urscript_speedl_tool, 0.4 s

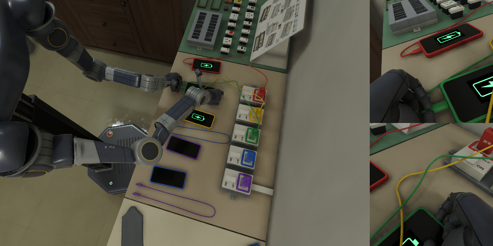R 86 917 504, -19 89 40, 98 15 14, 18, tips 19 30 103, 15 81 108, 6 44 65, -10 42 58, -22 41 52. L -57 926 553, 40 91 -12, -27 0 -96, 0, tips 17 -42 103, 19 -54 105, 7 -45 62, -10 -43 56, -22 -42 51. Base. Camera 920, -4 93 36, 100 4 0

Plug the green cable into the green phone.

speedl(in_tool([0.000, 0.000, 0.000, 0.00, 0.00, 0.00]), a=5) # right
rq_move(255) # right
set_thumb([0.005, 0.046, -0.018]) # right
set_index([0.010, -0.043, -0.027]) # right
set_middle([0.000, 0.003, -0.003]) # right
set_ring([0.000, 0.003, -0.003]) # right
set_little([-0.001, 0.003, -0.003]) # right
speedl(in_tool([0.000, 0.000, 0.000, 0.00, 0.00, 0.00]), a=5) # left
rq_move(255) # left
set_thumb([0.000, 0.000, 0.000]) # left
set_index([0.000, 0.000, 0.000]) # left
set_middle([0.000, 0.000, 0.000]) # left
set_ring([0.000, 0.000, 0.000]) # left
set_little([0.000, 0.000, 0.000]) # left
set_base([0.000, 0.000, 0.000])
